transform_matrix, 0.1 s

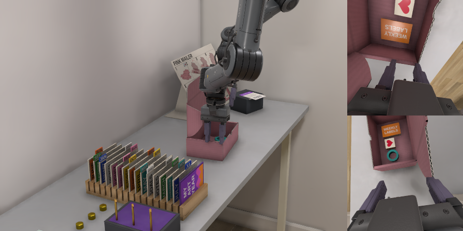R 261 -209 911, 3 50 -87, 100 -6 0, 94. L 208 77 866, 0 9 -100, -100 6 0, 42. Base. Camera -181 1647 1552, 31 -89 -34, -95 -32 -3
right matrix: 0.050 0.998 0.031 0.261 0.865 -0.059 0.498 -0.209 0.499 0.002 -0.866 0.911; gripper: 0.094
left matrix: -0.061 -0.998 0.003 0.208 -0.994 0.062 0.086 0.077 -0.086 0.002 -0.996 0.866; gripper: 0.042
base: 0.000 0.000 0.000

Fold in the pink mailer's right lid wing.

right matrix: 0.050 0.998 0.032 0.236 0.865 -0.059 0.498 -0.195 0.499 0.003 -0.867 0.911
left matrix: -0.059 -0.998 0.004 0.211 -0.994 0.059 0.087 0.078 -0.087 0.001 -0.996 0.857
